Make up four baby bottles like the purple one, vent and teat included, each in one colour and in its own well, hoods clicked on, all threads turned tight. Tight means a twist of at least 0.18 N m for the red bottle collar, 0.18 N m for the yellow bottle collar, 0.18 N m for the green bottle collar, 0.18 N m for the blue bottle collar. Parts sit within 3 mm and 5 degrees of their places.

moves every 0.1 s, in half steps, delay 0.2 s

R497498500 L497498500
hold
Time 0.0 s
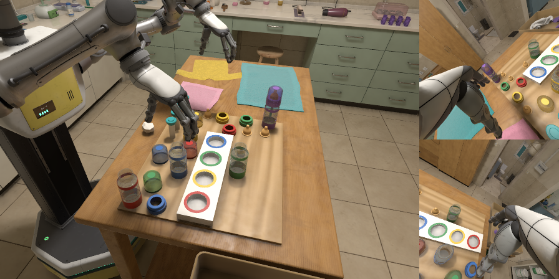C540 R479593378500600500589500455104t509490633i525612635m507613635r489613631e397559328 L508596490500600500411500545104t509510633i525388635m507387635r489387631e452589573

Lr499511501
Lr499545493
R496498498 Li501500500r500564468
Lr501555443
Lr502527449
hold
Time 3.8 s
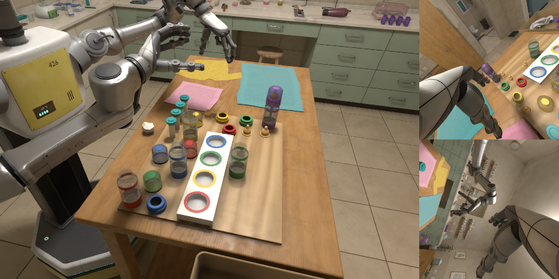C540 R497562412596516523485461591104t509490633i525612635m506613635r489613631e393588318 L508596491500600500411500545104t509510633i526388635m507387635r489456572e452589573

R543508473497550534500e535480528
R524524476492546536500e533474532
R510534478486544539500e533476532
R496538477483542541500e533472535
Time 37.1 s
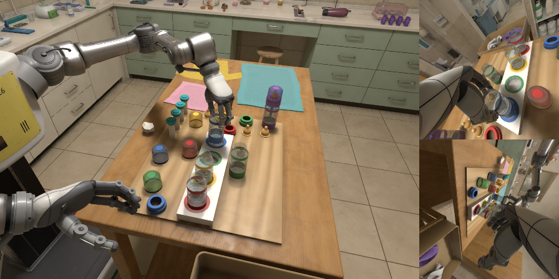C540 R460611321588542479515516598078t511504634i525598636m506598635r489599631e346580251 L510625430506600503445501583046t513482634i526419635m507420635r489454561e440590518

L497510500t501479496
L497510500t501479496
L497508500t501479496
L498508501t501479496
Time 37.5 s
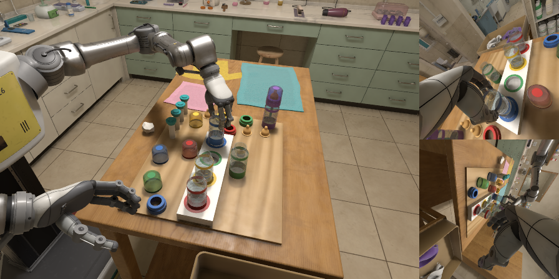C540 R461611321588542479515516598078t511504634i525598636m506598635r489599631e346580251 L510628430505600503445501583046t513482634i526419635m507420635r489454561e440592518

L498508501t501479496
L497512500t501479496
L497516500500500500500t501479496
L498498501t501479496
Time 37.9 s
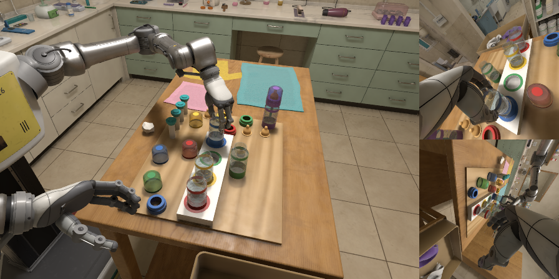C540 R460611321588542479515516598078t511504634i525598636m506598635r489599631e346580251 L510629430506600502445501583046t513482634i526419635m507420635r489454561e440592518

Lt501480496
Lt501479496
Lt501479496
Lt501479496
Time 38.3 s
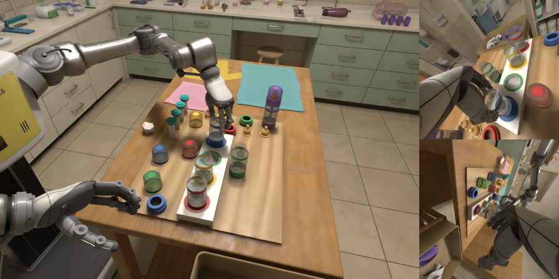C540 R461612321588542479515516598078t511504634i525598636m506598635r489599631e346580251 L511629430506600503445501583046t513482634i526419635m507420635r489454561e440592518

Lt501479496
L497492500t501479496
L497480500t501479496
L496472498t501479496
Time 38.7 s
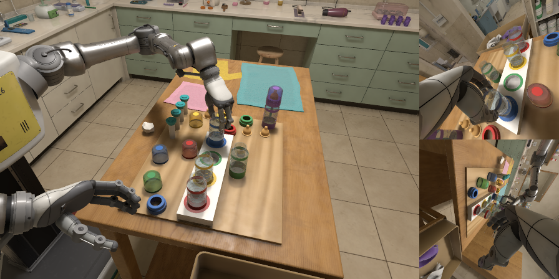C540 R460611321588542479515516598078t511504634i525598636m506598635r489599631e346580251 L510628430506600503445501583046t513482634i526419635m507420635r489454561e440592518

Lt501479496
L497492500t501479496
Lt501479496
Lt501479496
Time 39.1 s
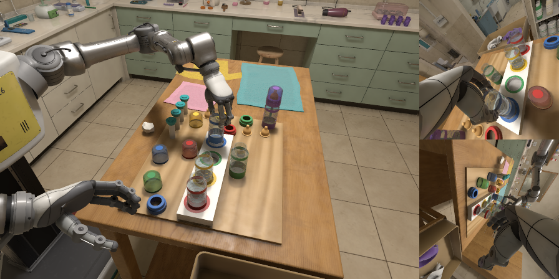C540 R461611321588542479515516598078t511504634i525598636m506598635r489599631e346580251 L510625430506600503445501583046t513482634i526419635m507420635r489454561e440591518

L497500500t501479496
L496502501499500498500t501479496
L494506500t501479496
L496508501t501479496
L497510500t501479496
L499510498t501479496
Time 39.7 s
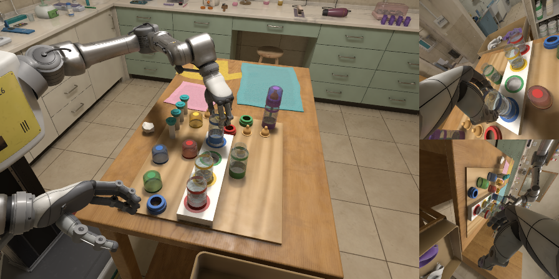C540 R460611321588542479515516598078t511504634i525598636m506598635r489599631e346580251 L510626430506600502445502583046t513482634i526419635m507420635r489454561e440591519

L497510500t501479496
L497510500t501479496
L497514500t501479496
L498498501t501479496
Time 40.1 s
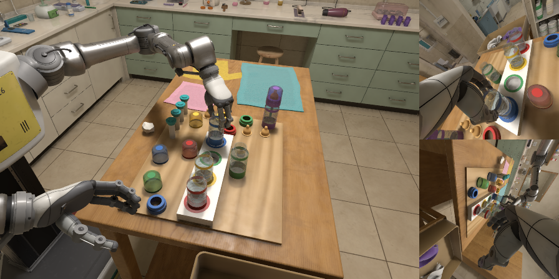C540 R460611321588542479515516598078t511504634i525598636m506598635r489599631e346580251 L510628430507600502445502583046t513482634i526419635m507420635r489454561e440592519

Lt501480496
Lt501479496
Lt501479496
Lt501479496
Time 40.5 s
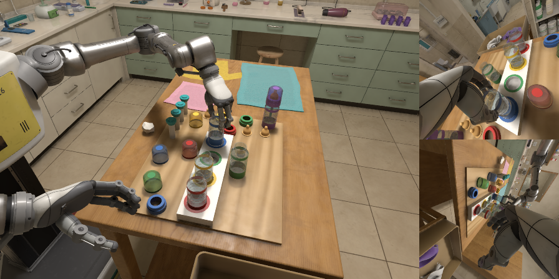C540 R461612321588542479515516598078t511504634i525598636m506598635r489599631e346580251 L510628430506600502445502583046t513482634i526419635m507420635r489454561e440592519

Lt501479496
L497496500t501479496
L496488501t501479496
L494482500t501479496
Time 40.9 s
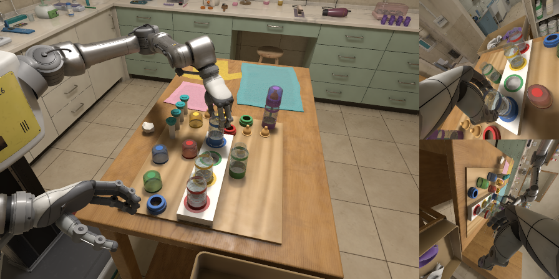C540 R460611321588542479515516598078t511504634i525598636m506598635r489599631e346580251 L510628430506600502445502583046t513482634i526419635m507420635r489454561e440592519

Lt501479496
L497494500t501479496
Lt501479496
Lt501479496
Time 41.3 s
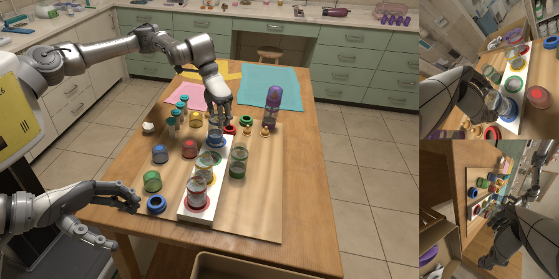C540 R461611321588542479515516598078t511504634i525598636m506598635r489599631e346580251 L510626430506600502445502583046t513482634i526419635m507420635r489454561e440591519

Lt501479496
L500500500t501479496
L500502500t501479496
L500504500t501479496
Lt501479496
Lt501479496
Lt501479496
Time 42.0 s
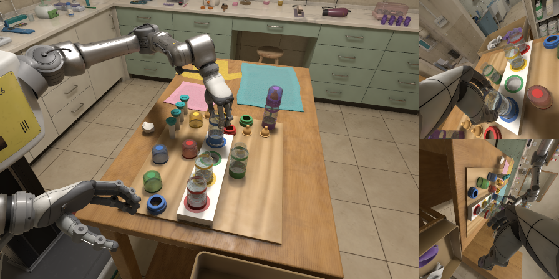C540 R461611321588542479515516598078t511504634i525598636m506598635r489599631e346580251 L510627430506600502445502583046t513482634i526419635m507420635r489454561e440592519

Lt501479496
Lt501479496
L500500500501500502500t501479496
Lt501479496
L502500499t501479496
L500502500t501479496
L497506500t501479496
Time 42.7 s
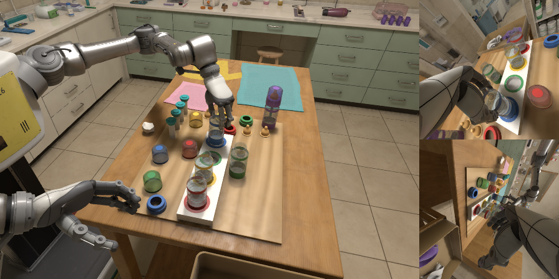C540 R461611321588542479515516598078t511504634i525598636m506598635r489599631e346580251 L511627430505600503445501583046t513482634i526419635m507420635r489454561e440592518

L497508500t501479496
L497508500t501479496
L498508501t501479496
L497508500t501479496
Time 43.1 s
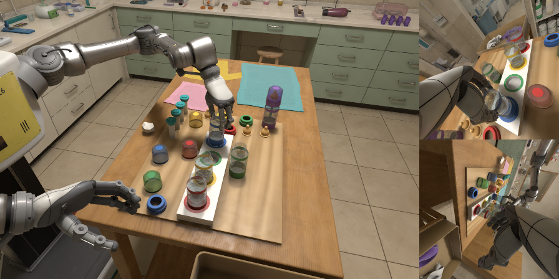C540 R460611321588542479515516598078t511504634i525598636m506598635r489599631e346580251 L511629430506600503445501583046t513482634i526419635m507420635r489454561e440593518

L497508500t501479496
L497508500t501479496
L497508500t501479496
L497504500t501479496
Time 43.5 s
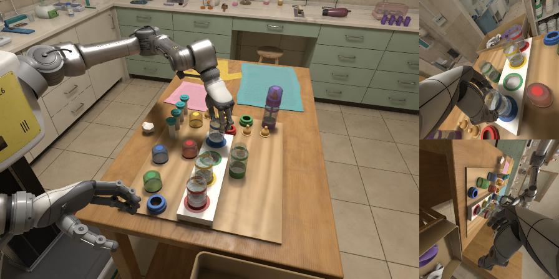C540 R461611321588542479515516598078t511504634i525598636m506598635r489599631e346580251 L511631430505600503445501583046t513482634i526419635m507420635r489454561e440594518

Lt501479496m500510497
L498500501t501479496
Lt501479496
Lt501479496
Lt501488498i499506499m500506498
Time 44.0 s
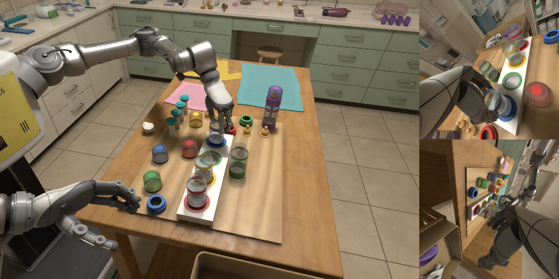C540 R460611321588542479515516598078t511504634i525598636m506598635r489599631e346580251 L511632430506600502445501583046t513482634i526419635m507420635r489454561e440594518

L498500501502502499500t500499500i500501500m500501500
Lt500501500i500499500m500499500
L497500500500500500500
Lt500499500i500498500m500499500
Lt500501500m500498500
L497490500t499504500i500496500m500495500
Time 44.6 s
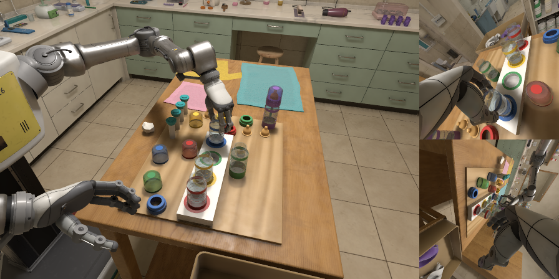C540 R460611321588542479515516598078t511504634i525598636m506598635r489599631e346580251 L510632430506600503445501584050t513484634i526418635m507419635r489454561e440594518

L497474500t499508500i500492500m500491500r500502505
L499450498t499509500i500489500m500489500r500503507
L499424498t499508500i500490500m499489500r500503507
L507424481t499504500r500501506
